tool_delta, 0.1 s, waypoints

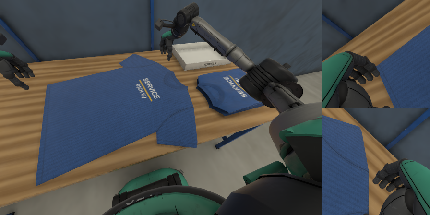R 42 311 573, 0 100 0, -42 0 91, 56, tips 15 12 124, 21 82 125, 4 83 125, -12 83 122, -27 84 109. L -489 296 317, 0 100 -1, 41 -1 -91, 55, tips 15 -12 124, 21 -82 125, 4 -82 125, -12 -83 122, -28 -85 109. Base. Head -18 45. Camera 438, 4 81 58, 100 -5 0

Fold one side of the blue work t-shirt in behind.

R492539535499500503500t500499500i500500500m500500500r500500500l500500501 L488472551501500503501t500501500i500499500m500500500r500500500l500500500 B500500500 E497500
